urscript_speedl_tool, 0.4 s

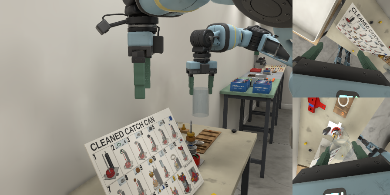R 217 206 1036, 0 100 0, 99 0 16, 67. L -8 105 581, 0 100 0, 10 0 99, 110. Base. Camera 515, 0 21 98, 100 2 0

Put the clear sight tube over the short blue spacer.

speedl(in_tool([-0.022, -0.088, 0.075, 0.00, 0.00, 0.00]), a=5) # right
rq_move(112) # right
speedl(in_tool([0.000, 0.000, 0.000, 0.00, 0.00, 0.00]), a=5) # left
rq_move(0) # left
set_base([0.000, 0.000, 0.000])
